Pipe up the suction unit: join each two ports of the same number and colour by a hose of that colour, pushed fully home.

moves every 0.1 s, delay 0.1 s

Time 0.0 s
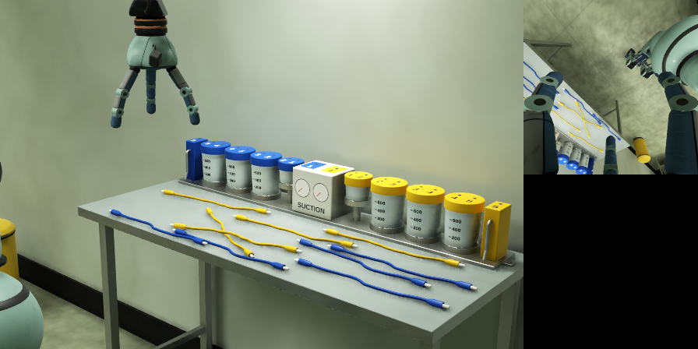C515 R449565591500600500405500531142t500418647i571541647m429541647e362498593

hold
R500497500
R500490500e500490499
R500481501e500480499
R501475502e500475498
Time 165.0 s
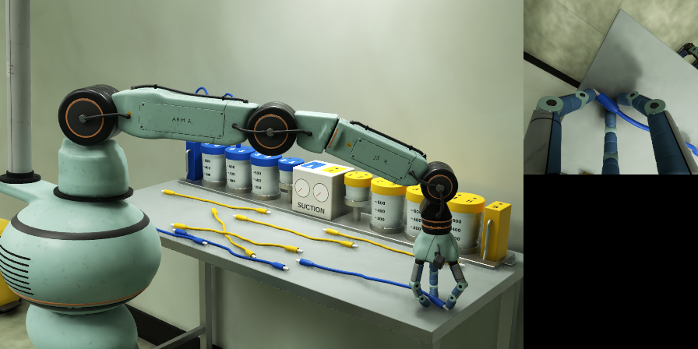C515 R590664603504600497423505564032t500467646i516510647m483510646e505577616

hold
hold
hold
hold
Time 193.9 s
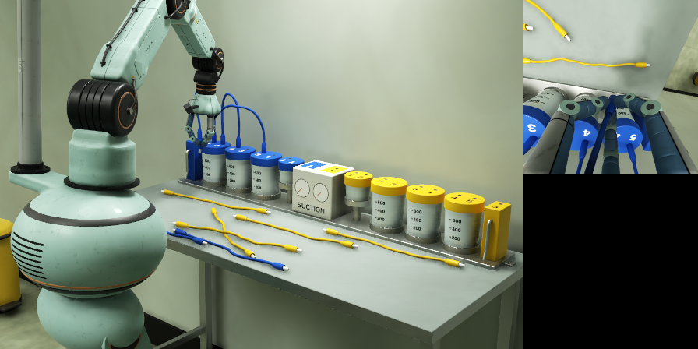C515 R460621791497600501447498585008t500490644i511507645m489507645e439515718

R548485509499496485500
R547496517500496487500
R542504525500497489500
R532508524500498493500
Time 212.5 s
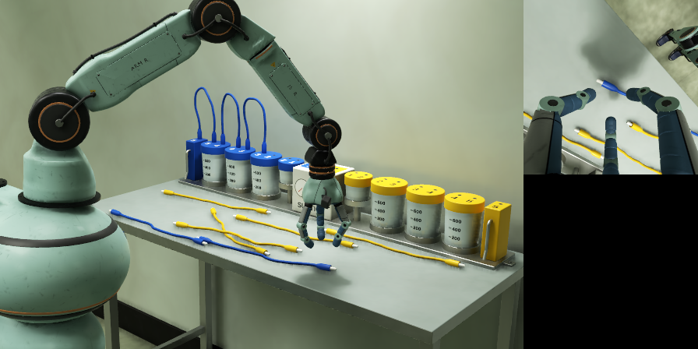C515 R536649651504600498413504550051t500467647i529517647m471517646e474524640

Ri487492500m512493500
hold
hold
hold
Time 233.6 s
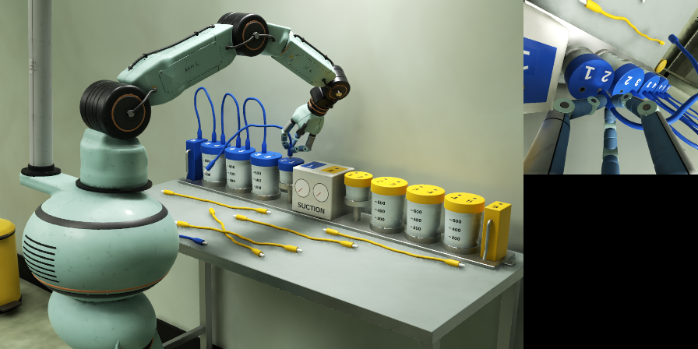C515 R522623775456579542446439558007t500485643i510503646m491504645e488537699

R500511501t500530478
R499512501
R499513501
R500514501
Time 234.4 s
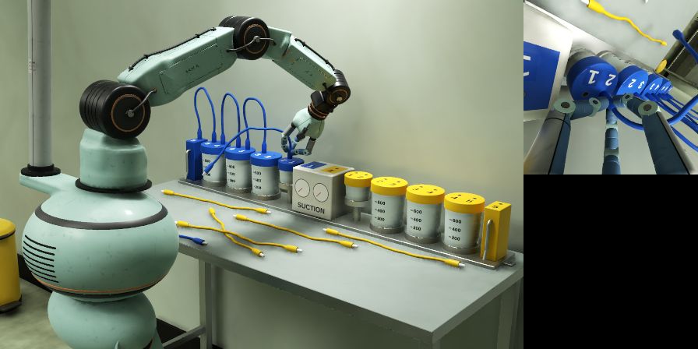C515 R522625775456579542446439558007t500488641i510506646m492507646e489539699

R499515501
hold
hold
hold
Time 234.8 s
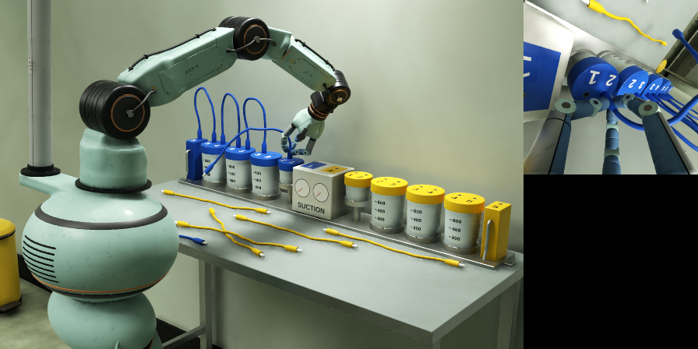C515 R522626775456579542446439557007t500489641i510507646m492508646e489539699

hold
hold
R499506502t500524483i458475454m541474454
R499499502t500515491i469481472m530480472
R499498501t500498501i494496493m505495493
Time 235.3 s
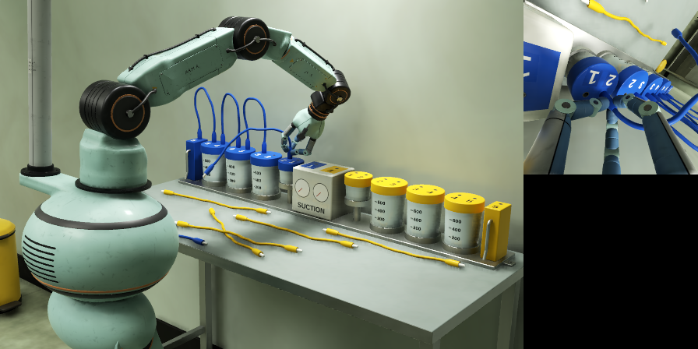C515 R522625775455579542446439558007t500488642i510505646m492507646e488539699

R499498501t500486504i512508500m487507500
R500493500t500485505i514510501m484509501
R500486499t500485504i516511502m483510502
R497478498499500499500t500495502i508505502m492505502
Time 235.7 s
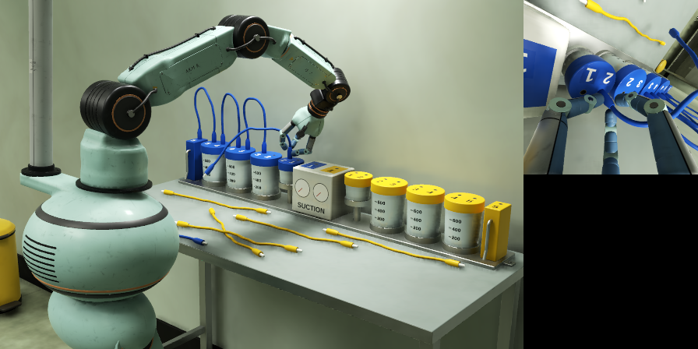C515 R522623775455579542446439558032t500474646i520511646m480511646e488537699

R490473498498500498500i502501501m498501501
R476472498496500497500t500502499i499499500
R463474498494501496500
R456474498492502495500m501499500
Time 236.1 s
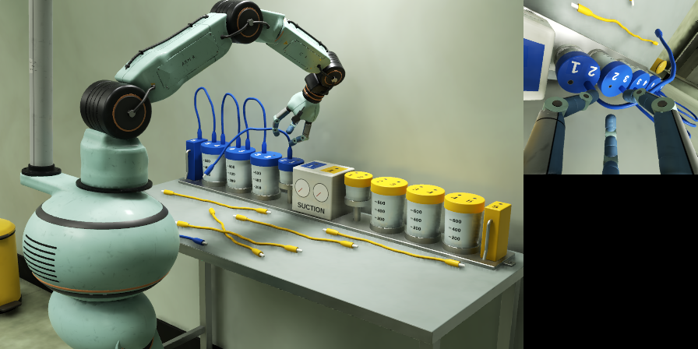C515 R515611774459582538444444561040t500472647i525514647m475514647e479522697

R455477498491501495500i499500500
R455481498490501494500
R452486497489502493500
R450491497487502491500
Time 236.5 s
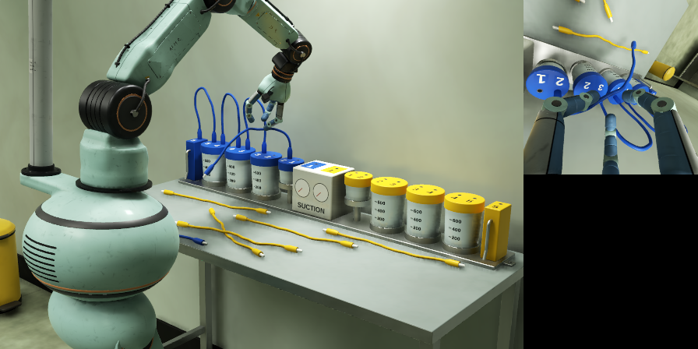C515 R495602773467590528442457569039t500473646i524514647m476514647e463506696

R450497497486502491500t500500501
R453507496486502491500
R458518494487502491500
R465528493490502493500
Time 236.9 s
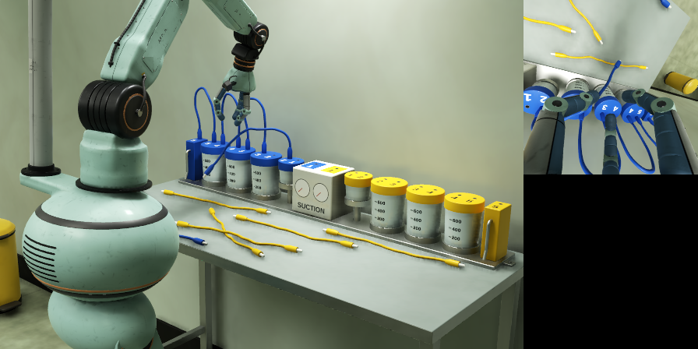C515 R474603771481598510440481578039t500472647i524514647m476513647e449501698

R471536492492502495500
R480532493494501497500
R487523494496500498500
R493513496498500499500
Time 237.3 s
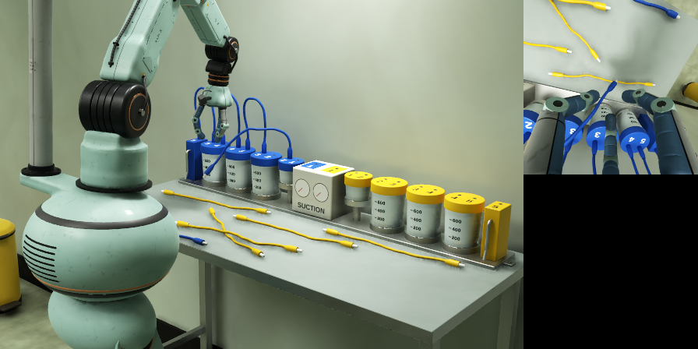C515 R463617768488599499441494580039t500472647i524514647m476513647e446504703

hold
R500501500
hold
hold
hold
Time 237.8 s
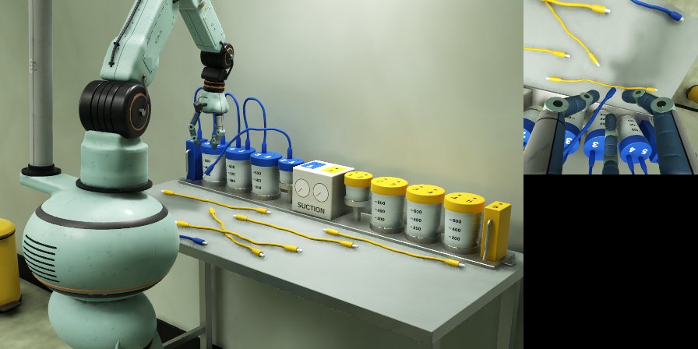C515 R462619767489599498441495581039t500472647i524514647m476513647e445504703

R500508503500502501500
R501517506500503503500
R501524509500504505500
R502528510500504506500
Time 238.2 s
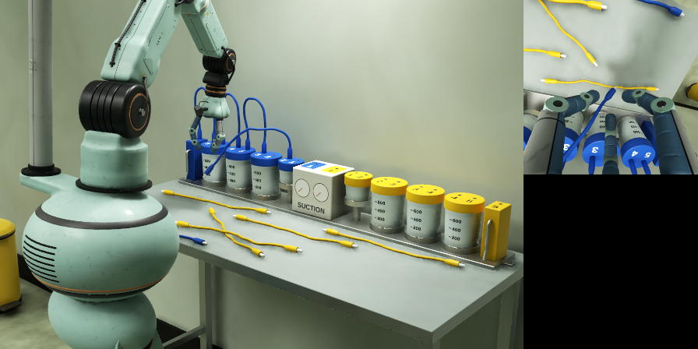C515 R462625770485599498444493583039t500472647i524514647m476513647e448509707

R502530509500503504500
R502529507501502502500
R502523504
R502516501500501501500
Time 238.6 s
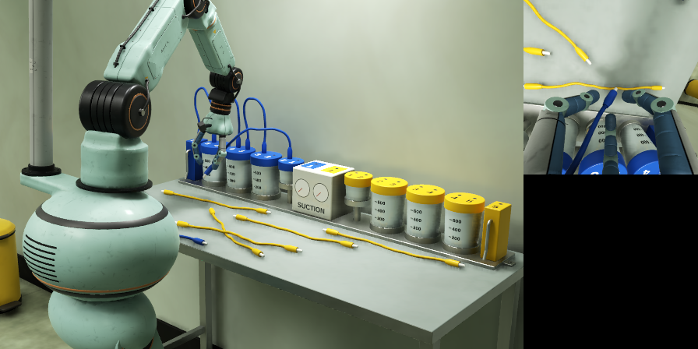C515 R463637773480598499448490585039t500472647i524514647m476513647e451517713

R501509500
hold
R500500500
hold
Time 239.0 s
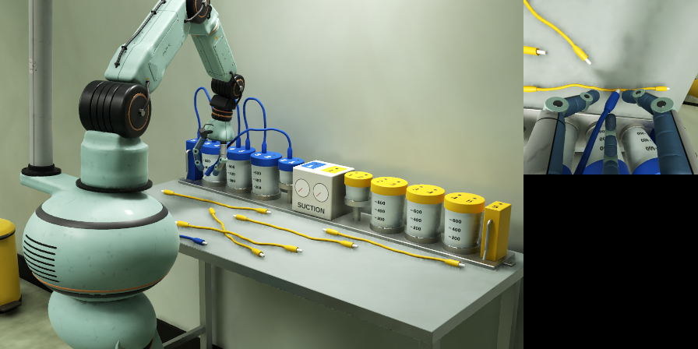C515 R463639773480598499448490585039t500472647i524514647m476513647e452519714

hold
R500501500501500500500t500513500i490494500m511494500
R499502501
Rt500514500i489493500m512494500
Rt500506498i493496497m507496497
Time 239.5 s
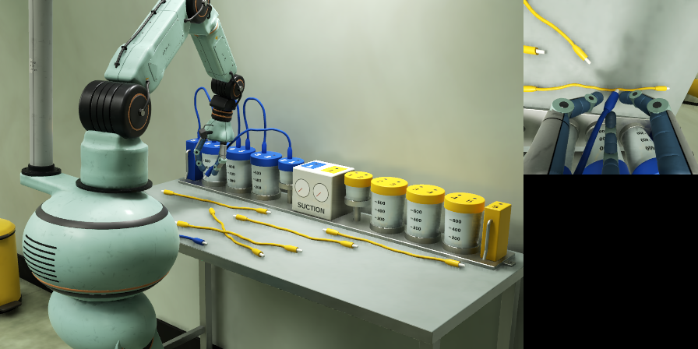C515 R463640773480598500448489585019t500484647i516509647m484509647e452519714

Rt500519490i477487485m523487485
R501500500500500502500t500530479i464479468m536479468
R501501500500500507500t500535473i460477459m540477458
R502501500499500511500t500535472i460477457m540476456
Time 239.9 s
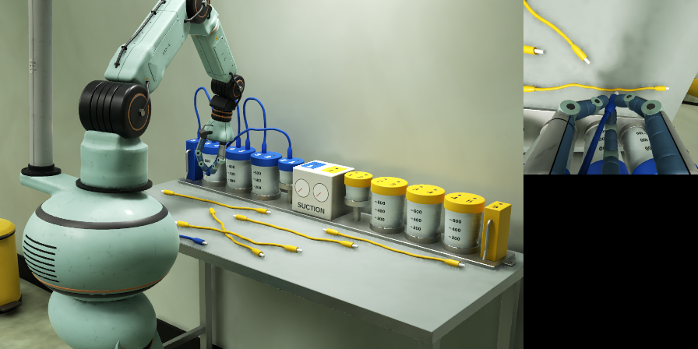C515 R463640773477597500448488585009t500489646i511506645m489507645e454520715

R502501500500500508500m540476456
Ri460477457
hold
hold
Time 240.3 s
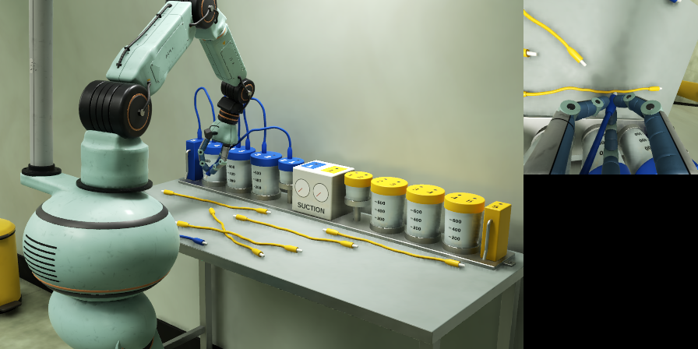C515 R463640773469595500450483585008t500490645i511507645m489507645e456522715

hold
R508487500500499496500
R517474500500499491500
R524464500501498487500
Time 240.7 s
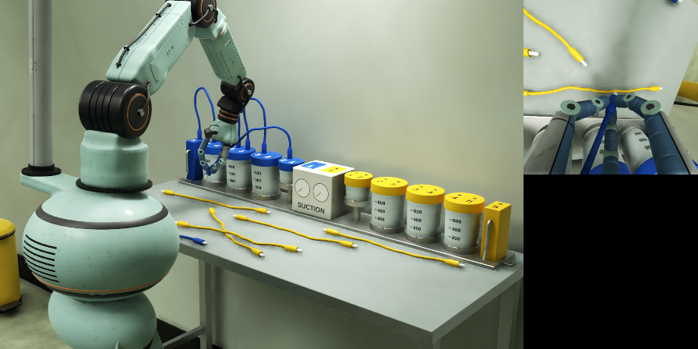C515 R466636773473596500448486584008t500490645i511507645m489507645e455518712

R529461501501498485500
R535462502501498483500
R541469503501498482500
R545477505501498482500
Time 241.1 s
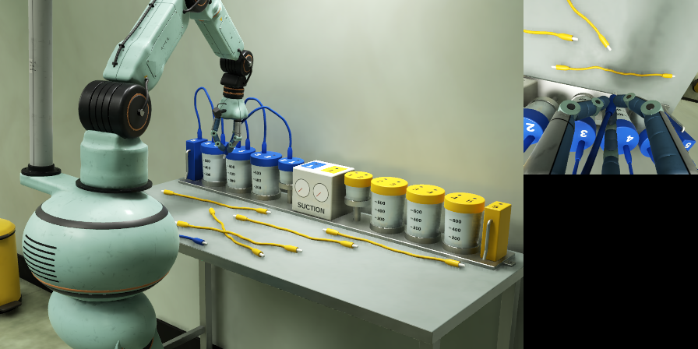C515 R480620773496600501444497583008t500490645i511507645m489507645e452510706

R546485508500498483500
R545495517500498485500
R542504524501498488500
R532508523501499492500
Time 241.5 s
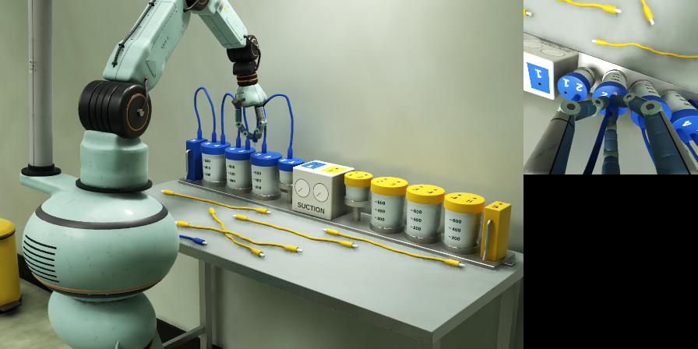C515 R501615779519598502442510581008t500490645i511507645m489507645e455515709

R522508519500499495500
R511505510500499497500
R504502503
hold
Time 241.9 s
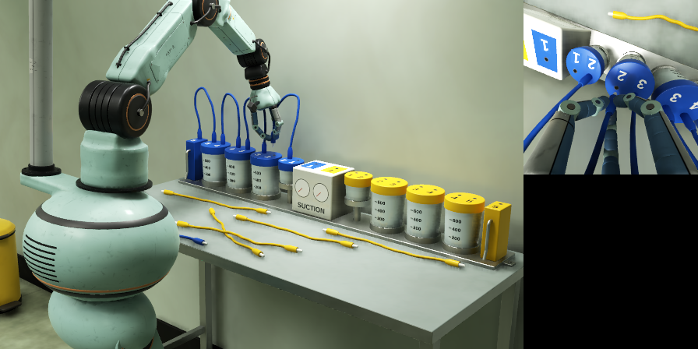C515 R509618785526597502442514580008t500490645i511507645m489507645e457521713

hold
hold
R499504499500501501500
R498506498
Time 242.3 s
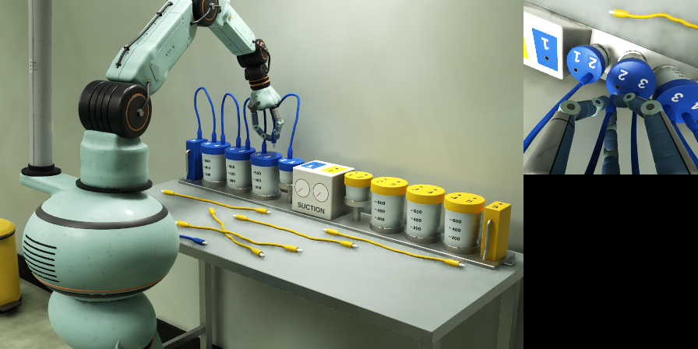C515 R509618785526597502442514581008t500490645i511507645m489507645e457521713

R498507497500500502500
R499507497
R501507499
R502507502
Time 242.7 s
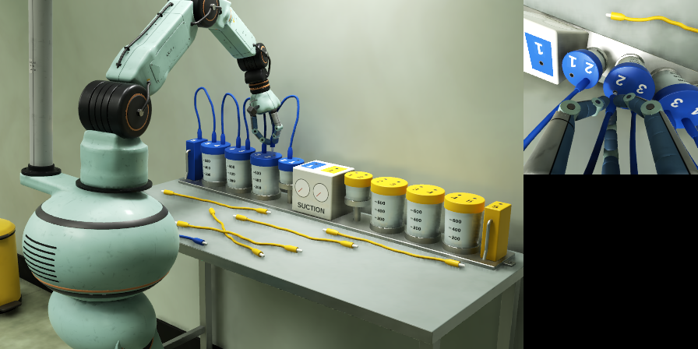C515 R508621784524597502442513580008t500490645i511507645m489507645e458521713

R503507504
R503506504
R503505503
R503505502
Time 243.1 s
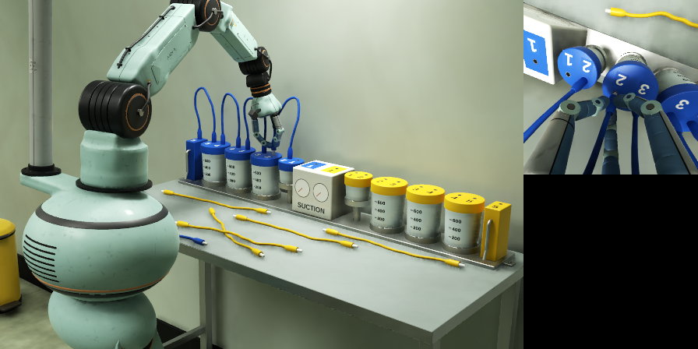C515 R510624785524597502442513580008t500490645i511507645m489507645e459524715

R502503502
hold
Rt500533474i459478456
hold
hold
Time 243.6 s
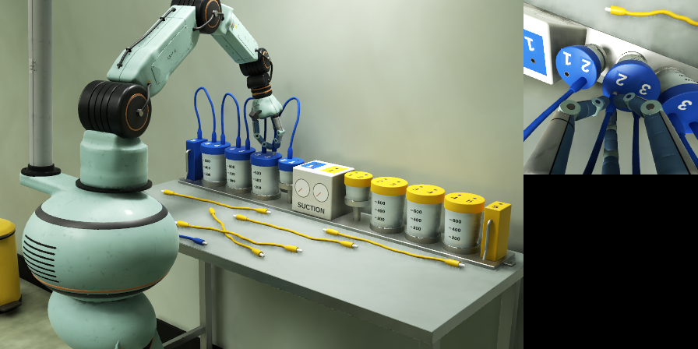C515 R510624786524597502442513580008t500490645i511506645m489507645e459525715

R500503500
R499504499
R499505499
hold
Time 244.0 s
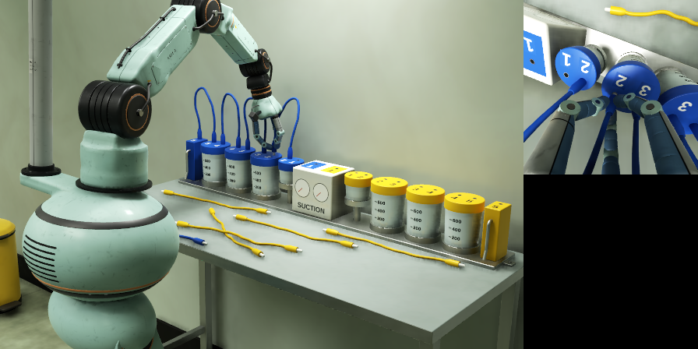C515 R510625785524597502442513581008t500490645i511507645m489506645e459525715

R499504500
hold
hold
R500504500t500534473i460477457
R500507500
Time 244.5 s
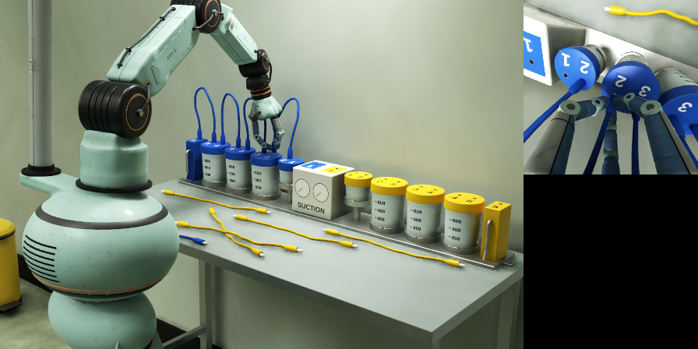C515 R510625785524597502442513581008t500490645i511507645m489506645e459525715

R501509499
R501509499
R501512500
R501514500
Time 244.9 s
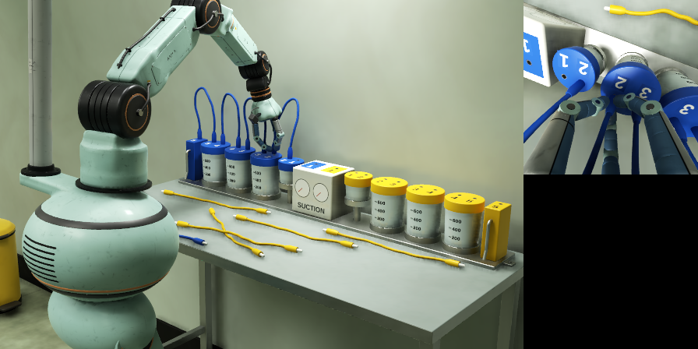C515 R510627785524597502442513581008t500490645i511507645m489506645e459526716

R501515500
R502513500
R502515500
R502516500
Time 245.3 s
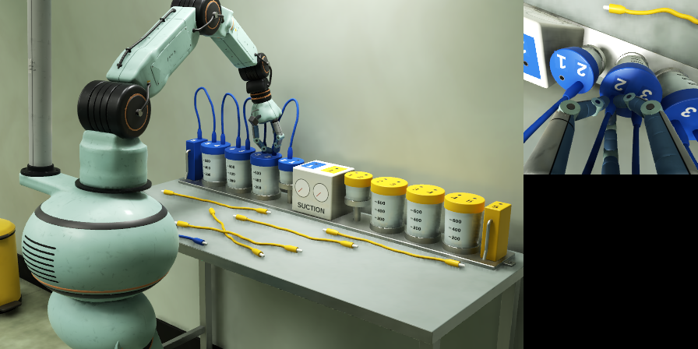C515 R510628785524597503442512581008t500490645i511506645m489506645e460526716

R501517500
hold
R502517500
R502517500499501501500
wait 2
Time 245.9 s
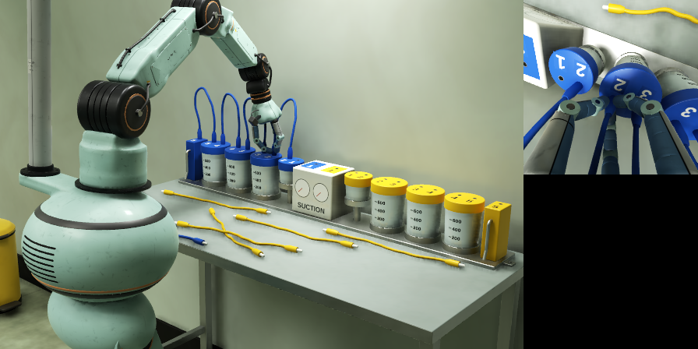C515 R509628785524597503442512581008t500489645i511506644m489505645e460526716

hold
R502508500t500519488i476486482m525486482
R502500500t500500499i499500500m501500500
R502499500t500498500i501501500m499500500
R501499500t500496500i503502500m497501500
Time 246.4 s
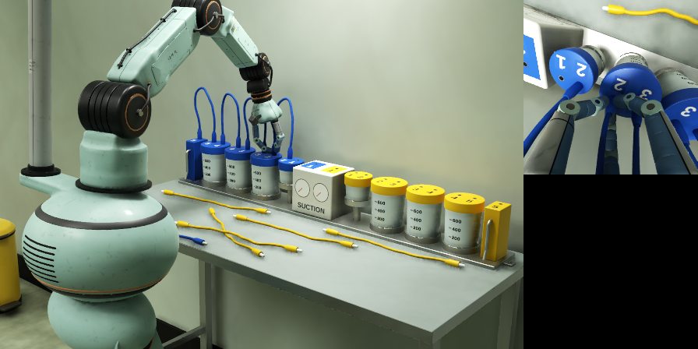C515 R510627785523597502442512581011t500488645i512507645m488507645e460526716

R500495500500502500500t500490500i507504500m492504500
R499490500500505500500t500488501i509505500m490506500
R497484500500509500500t500491501i507504501m493505501
R496479500500512500500t500496501
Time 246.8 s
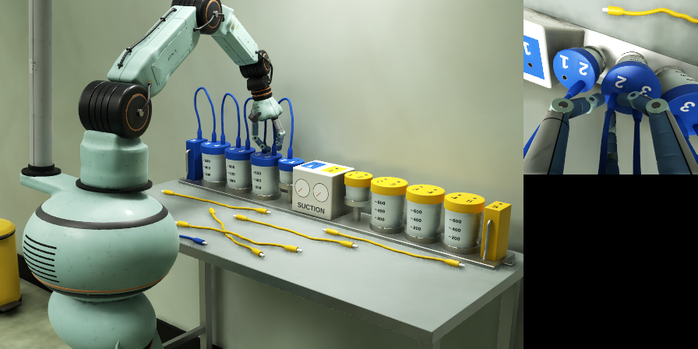C515 R510624785524597501447512584029t500477646i519511645m480511645e459524715

R495469500500514500500
R495459500499515500500
R496452500499511500500
R498449500500506500500
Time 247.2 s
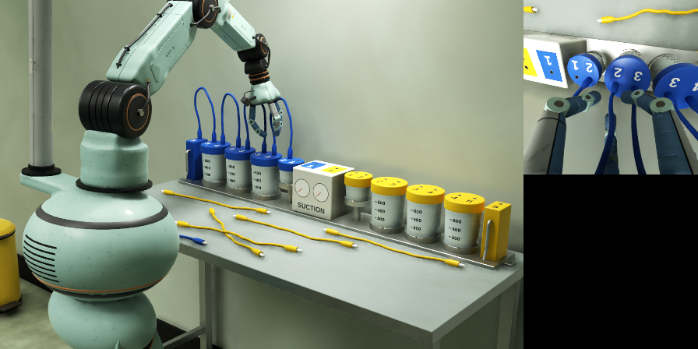C515 R507609785524597496465512593034t500475646i522513646m478512646e456520713

R499448499
R497450497
R488459487
R477470475499500500500
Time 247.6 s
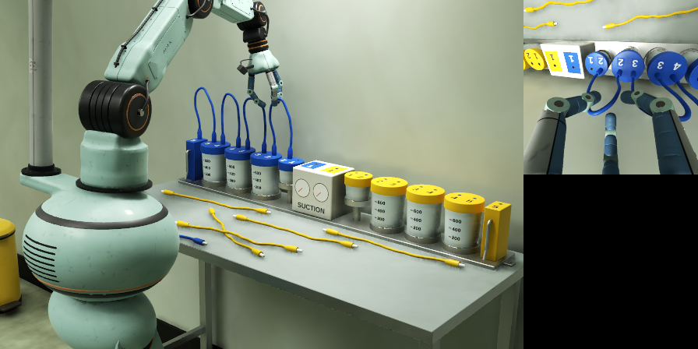C515 R506587784523597496468512594034t500475646i522513646m478512646e453512708

R469486465498500499500
R466502462496499499500
R466518466493497498500
R468529473490495497500
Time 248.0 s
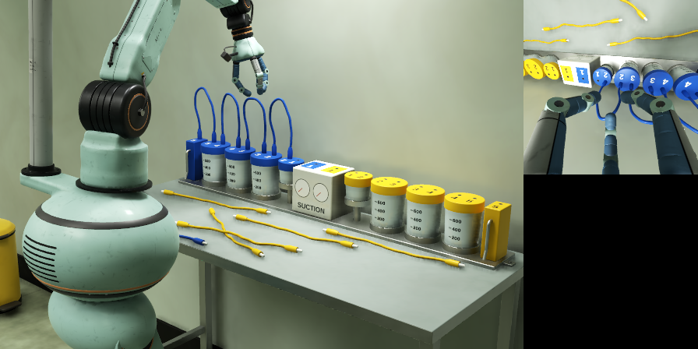C515 R493583769525596492467516593034t500475646i522513646m478512646e444498696

R469535475488495496500
R470536476488495496500
R470536476488495496500
R470537475487494496500
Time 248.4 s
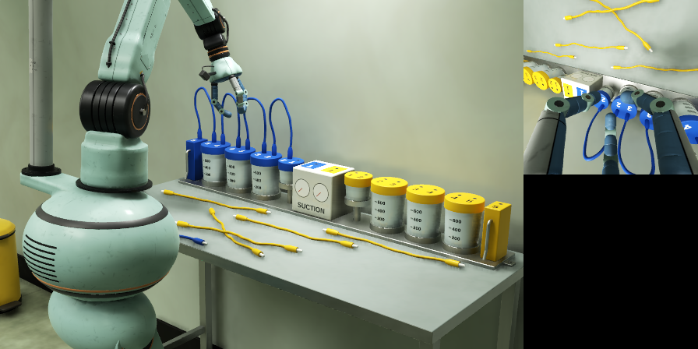C515 R479598758532592479461534586034t500475646i522513646m478513646e438498699

R470536476488494496500
R470536476488495496500
R470537475488495496500
R470538475488494496500
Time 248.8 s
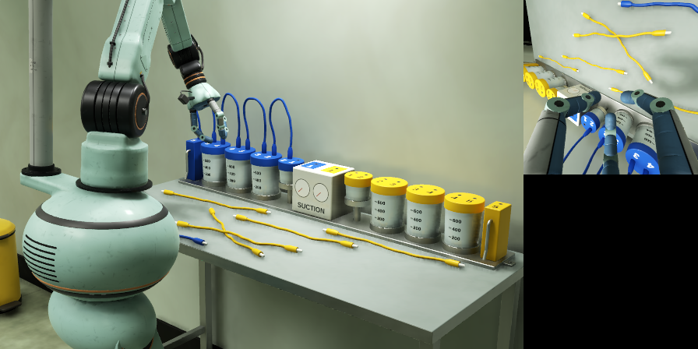C515 R466614747541585465457551575034t500475646i522513646m478513646e432503706

R469537475487494496500
R470536476488495496500
R470537475488495496500
R470537475488495496500
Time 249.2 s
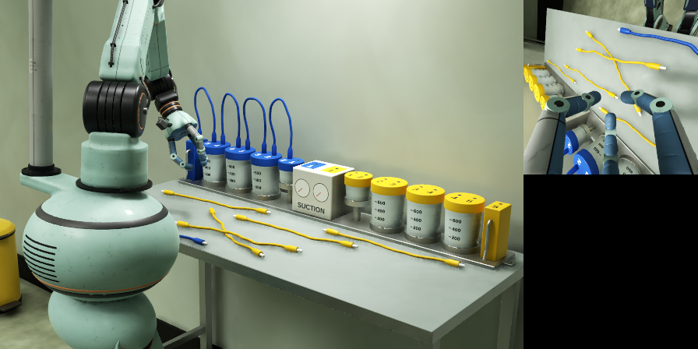C515 R453630736550574455455567560034t500475646i522513646m478513646e424513717

R470537475488494496500
R471535476488495496500
R476529480491496497500
R484521486494497498500
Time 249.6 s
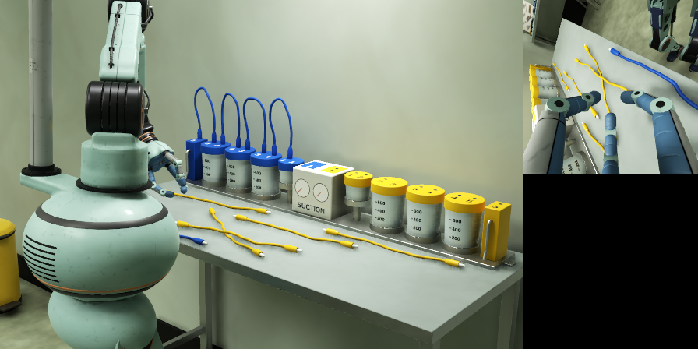C515 R440645725558561447456579543034t500475646i522513646m478513646e412528726

R492511493
R497504498499500500500
R500500500
hold
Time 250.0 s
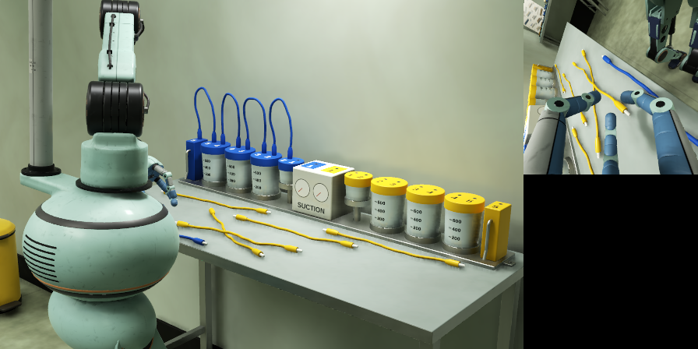C515 R437649723560558445457581539034t500475646i522513646m478513646e410531728

hold
B498496500
B494489500
B490482501
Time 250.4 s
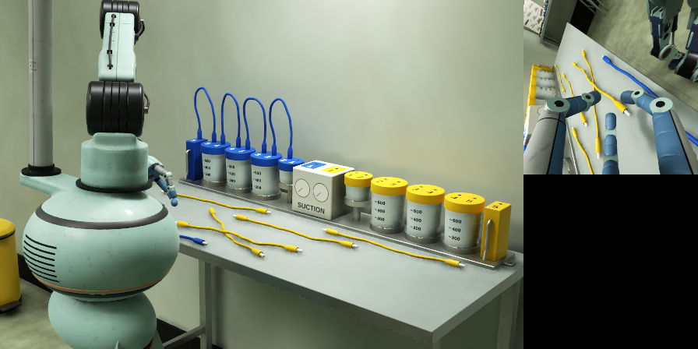C515 R438649722560558445457581539034t500475646i522513646m478513646e410531726

B486476501
B484471501
B482468501
B482468501
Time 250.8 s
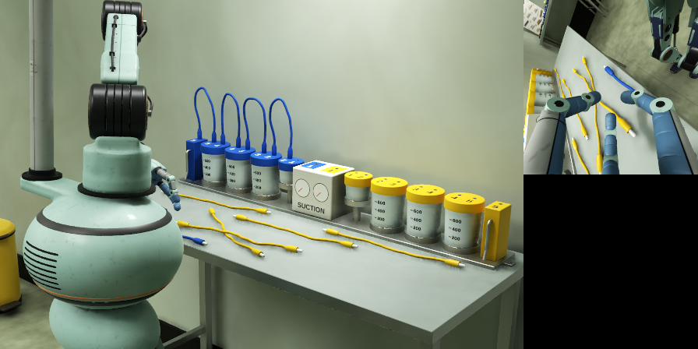C515 R441649710560558445456581539034t500475646i522513646m478513646e415531713

B483468501
B485471501
B486475501
B490482501
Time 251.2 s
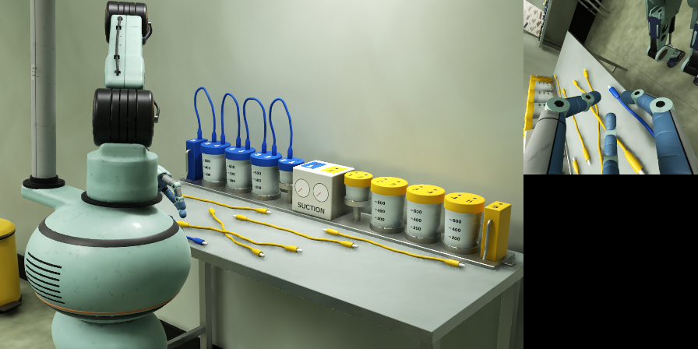C515 R447649695560559446456581539034t500475646i522513646m478513646e419531699

B494488500
hold
hold
hold
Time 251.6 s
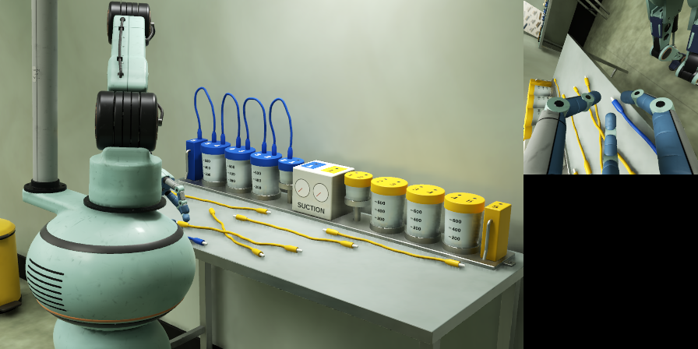C515 R448649691560559446456581539034t500475646i522513646m478513646e421531696

hold
hold
hold
R500500500
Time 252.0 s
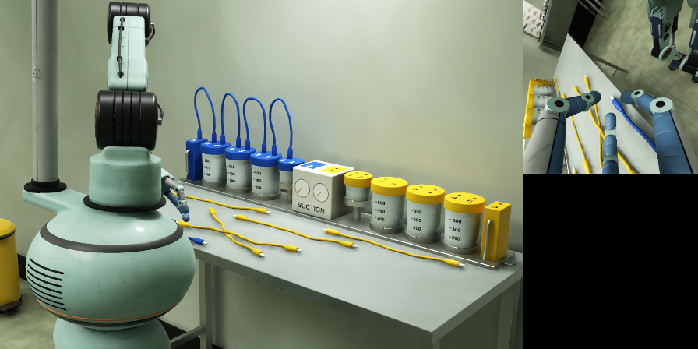C515 R448649691560559446456581539034t500475646i522513646m478513646e421531696

hold
hold
R506505500
R513510501
